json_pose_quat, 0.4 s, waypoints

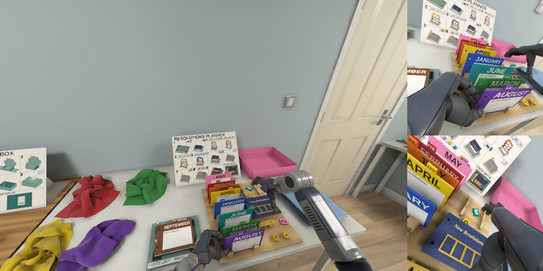R 522 -397 76, 0 0 -100, 100 0 0, 96, tips 15 -36 106, 21 130 107, 4 130 108, -12 131 105, -30 123 86. L 377 -150 66, 1 -83 -56, -100 -1 0, 10, tips 15 -34 124, 23 -58 125, 6 -60 125, -10 -41 66, -21 -40 59. Base. Head -12 24. Camera 122 -20 615, 89 -19 -41, -21 -98 0
{"right": {"position": [0.522, -0.397, 0.076], "rotation": [0.001, -0.707, -0.707, -0.001], "gripper": 0.096, "thumb": [0.015, -0.036, 0.106], "index": [0.021, 0.130, 0.107], "middle": [0.004, 0.130, 0.108], "ring": [-0.012, 0.131, 0.105], "little": [-0.030, 0.123, 0.086]}, "left": {"position": [0.377, -0.150, 0.066], "rotation": [0.330, 0.626, -0.623, 0.333], "gripper": 0.010, "thumb": [0.015, -0.034, 0.124], "index": [0.023, -0.058, 0.125], "middle": [0.006, -0.060, 0.125], "ring": [-0.010, -0.041, 0.066], "little": [-0.021, -0.040, 0.059]}, "base": [0.000, 0.000, 0.000], "head": [-0.210, 0.420]}

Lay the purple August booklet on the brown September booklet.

{"right": {"position": [0.523, -0.397, 0.075], "thumb": [0.015, -0.037, 0.106], "little": [-0.030, 0.125, 0.083]}, "left": {"position": [0.377, -0.152, 0.064], "gripper": 0.001, "thumb": [0.015, -0.039, 0.124], "index": [0.024, -0.054, 0.126], "middle": [0.006, -0.053, 0.125], "ring": [-0.010, -0.041, 0.065], "little": [-0.022, -0.040, 0.058]}, "head": [-0.210, 0.418]}
